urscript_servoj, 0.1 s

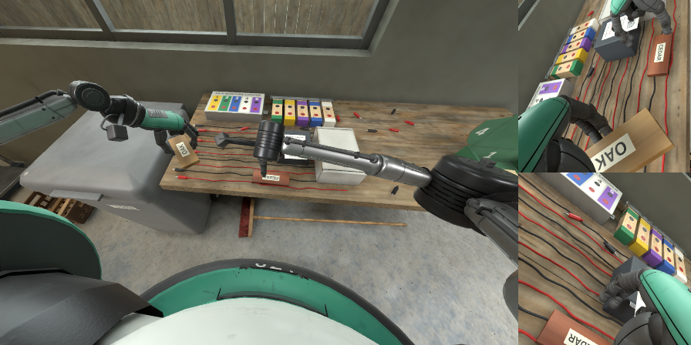R joints 64 21 -83 110 28 -93 84, 426 39 96, -1 0 -100, 100 -1 -1, 68, tips 15 5 125, 23 88 126, 6 88 125, -9 40 66, -21 40 59. L joints 1 82 -6 119 94 -53 -25, 409 287 146, 0 0 -100, -65 76 0, 44, tips 14 -16 124, 23 -76 125, 6 -75 125, -10 -42 56, -22 -42 51. Torso joints 333. Base. Head 8 53. Camera 93 11 528, 56 8 -82, 14 -99 -1
servoj([1.1241, 0.3718, -1.4474, 1.9229, 0.4859, -1.6147, 1.4652]) # right
rq_move(75) # right
set_thumb([0.015, 0.005, 0.125]) # right
set_index([0.023, 0.088, 0.126]) # right
set_middle([0.006, 0.088, 0.125]) # right
set_ring([-0.009, 0.040, 0.066]) # right
set_little([-0.021, 0.040, 0.059]) # right
servoj([0.0200, 1.4245, -0.0974, 2.0741, 1.6356, -0.9332, -0.4383]) # left
rq_move(137) # left
set_thumb([0.014, -0.016, 0.124]) # left
set_index([0.023, -0.076, 0.125]) # left
set_middle([0.006, -0.075, 0.125]) # left
set_ring([-0.010, -0.042, 0.056]) # left
set_little([-0.022, -0.042, 0.051]) # left
set_torso([0.333])
set_base([0.000, 0.000, 0.0000])
set_head([0.1382, 0.9247])

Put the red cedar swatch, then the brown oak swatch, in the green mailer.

servoj([1.1030, 0.3708, -1.4772, 1.9013, 0.4475, -1.5814, 1.4859]) # right
rq_move(76) # right
set_thumb([0.015, 0.006, 0.125]) # right
set_ring([-0.010, 0.040, 0.066]) # right
servoj([0.0207, 1.4252, -0.0969, 2.0735, 1.6379, -0.9361, -0.4403]) # left
rq_move(176) # left
set_thumb([0.015, -0.039, 0.119]) # left
set_index([0.023, -0.066, 0.124]) # left
set_middle([0.006, -0.062, 0.122]) # left
set_little([-0.021, -0.041, 0.052]) # left
set_base([0.000, 0.000, 0.0003])
